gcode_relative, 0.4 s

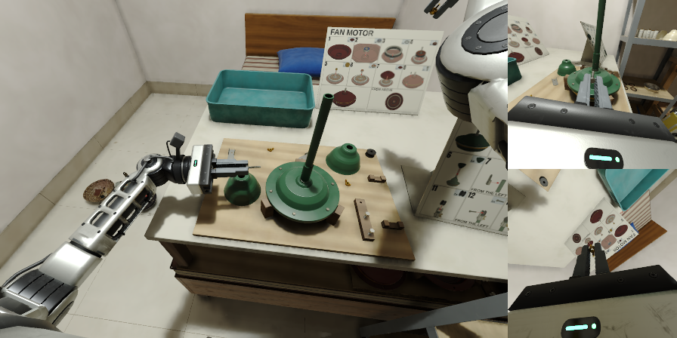R 684 -275 410, 56 5 -83, 41 85 33, 10. L 439 84 142, 17 -99 1, -97 -17 -15, 9. Base. Head 8 49. Camera 118 11 512, 65 10 -75, 15 -99 0

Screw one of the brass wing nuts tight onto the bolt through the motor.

T1 G91 G1 X0.0 Y0.0 Z0.0 A0.0 B0.0 C0.0 S0.0
T2 G91 G1 X9.0 Y-63.4 Z-9.7 A2.0 B-9.1 C-6.6 S0.1
